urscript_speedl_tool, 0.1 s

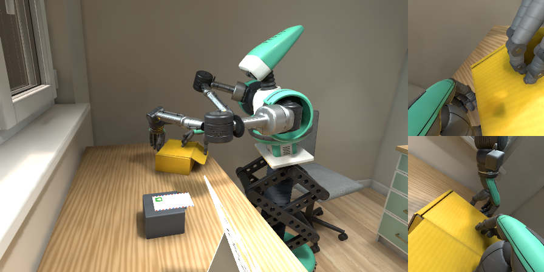R -26 415 1092, -29 96 4, -95 -30 12, 95, tips 15 -9 124, 21 101 126, 4 101 125, -12 101 122, -28 101 104. L -190 436 1106, -8 100 1, 5 1 -100, 31, tips 15 -23 125, 21 -70 126, 4 -70 125, -12 -71 121, -27 -72 109. Base. Camera 495, 1 31 95, 100 -5 0

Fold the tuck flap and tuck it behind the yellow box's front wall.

speedl(in_tool([0.001, -0.075, 0.001, -0.44, 0.00, 0.00]), a=5) # right
rq_move(7) # right
set_thumb([0.000, 0.000, 0.000]) # right
set_index([0.000, 0.000, 0.000]) # right
set_middle([0.000, 0.000, 0.000]) # right
set_ring([0.000, 0.000, 0.000]) # right
set_little([0.000, 0.000, 0.000]) # right
speedl(in_tool([0.000, 0.000, 0.000, 0.00, 0.00, 0.00]), a=5) # left
rq_move(171) # left
set_thumb([0.000, 0.000, 0.000]) # left
set_index([0.000, 0.000, 0.000]) # left
set_middle([0.000, 0.000, 0.000]) # left
set_ring([0.000, 0.000, 0.000]) # left
set_little([0.000, 0.000, 0.000]) # left
set_base([0.000, 0.000, 0.00])
